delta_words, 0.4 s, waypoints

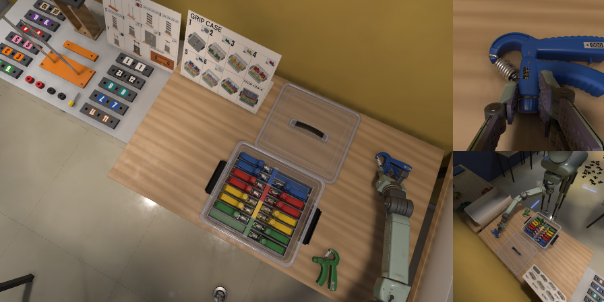R 678 1060 173, 34 71 61, 88 -1 -48, 22. Base. Camera 1090, 0 97 24, 100 0 0

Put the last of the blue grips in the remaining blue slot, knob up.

R left 40 up 89 near 18 tipnear 7 cw 13 tipleft 19 close 9 B500500500
